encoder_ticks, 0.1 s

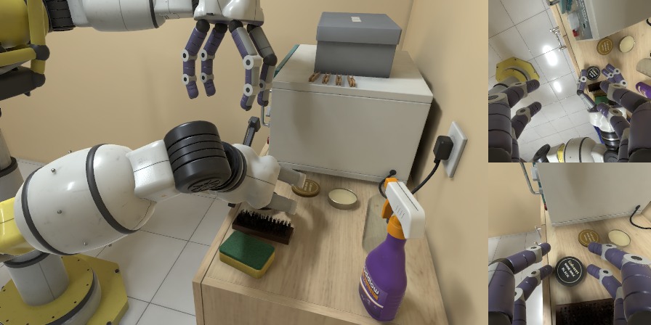R joints 56 1 -33 63 71 -79 38, 873 136 51, 5 78 -62, 100 -6 0, 84, tips 29 -55 235, 29 55 235, -29 55 235, -29 -55 235. L joints 92 31 -70 89 -86 103 45, 746 183 249, 4 -15 -99, 97 -25 8, 139, tips 29 83 235, 29 -82 235, -29 -83 234, -29 82 235. Torso joints 544. Camera 1096 -485 501, -36 78 -51, 91 42 1
2687,2059,1669,2763,2856,1152,2481,84,29,-55,235,29,55,235,-29,55,235,-29,-55,235,3096,2403,1255,3064,1073,3215,2557,139,29,83,235,29,-82,235,-29,-83,234,-29,82,235,544

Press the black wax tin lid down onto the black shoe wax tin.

2703,2047,1683,2692,2903,1128,2390,77,29,-49,235,29,49,235,-29,49,235,-29,-49,235,3102,2359,1217,2997,1003,3201,2569,140,29,83,235,29,-82,235,-29,-82,235,-29,82,235,544
